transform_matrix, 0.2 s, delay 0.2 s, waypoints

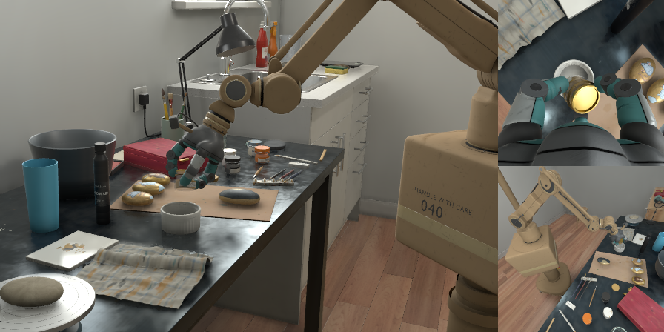R 716 -258 116, 53 -1 -85, -32 -93 -19, 41, tips 0 -30 119, 27 16 118, -28 16 119. Camera 1178 902 504, -45 -85 -28, -89 46 3
matrix: 0.784 -0.321 0.532 0.716 -0.371 -0.928 -0.013 -0.258 0.498 -0.187 -0.847 0.116; gripper: 0.041; thumb: 0.000 -0.030 0.119; index: 0.027 0.016 0.118; middle: -0.028 0.016 0.119

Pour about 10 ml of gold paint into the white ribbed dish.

matrix: 0.761 -0.288 0.581 0.738 -0.418 -0.903 0.099 -0.236 0.497 -0.319 -0.807 0.102; gripper: 0.027; thumb: 0.000 -0.022 0.115; index: 0.018 0.011 0.114; middle: -0.019 0.011 0.114
